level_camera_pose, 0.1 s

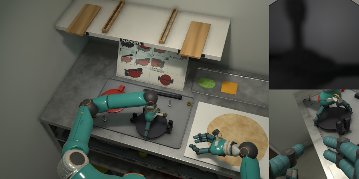R 178 1181 624, -77 47 43, 58 23 78, 28, tips 0 -23 145, 12 22 147, -12 22 147. L -11 1356 833, -1 100 -2, -37 -2 -93, 126, tips 0 92 134, 12 -90 136, -12 -90 136. Base. Camera 1374, -6 78 62, 100 7 0
R545795406423547543558523578028t500500500i500500500m500500500 L497839458499600498463498407126t500500500i500500500m500500500 B500500500

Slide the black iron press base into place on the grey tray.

Ri500501500m500501500 L497839460500600499452499412126t500477511i500516508m500516508
